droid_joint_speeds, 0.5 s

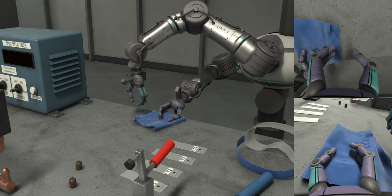R joints 66 -23 80 57 72 8 -103, 272 306 872, 9 94 -34, 98 -2 21, 24, tips 0 -18 96, 8 17 97, -8 17 97. L joints 123 -5 -43 83 45 -59 117, 373 325 917, 0 0 -100, 98 -21 0, 31, tips 0 23 96, 8 -19 96, -8 -19 97. Torso joints 289. Camera -191 1132 1272, 51 -79 -33, -84 -54 -2

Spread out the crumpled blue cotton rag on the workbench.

[-0.02, 0.15, 0.21, 0.27, -0.37, 0.17, 0.21, 0.64, 0.000, 0.000, 0.000, 0.000, 0.002, 0.000, 0.000, 0.003, 0.001, 0.04, -0.09, 0.02, 0.12, 0.03, 0.02, 0.07, 0.75, 0.000, -0.012, 0.000, 0.000, 0.007, 0.000, 0.000, 0.010, 0.000, 0.000]
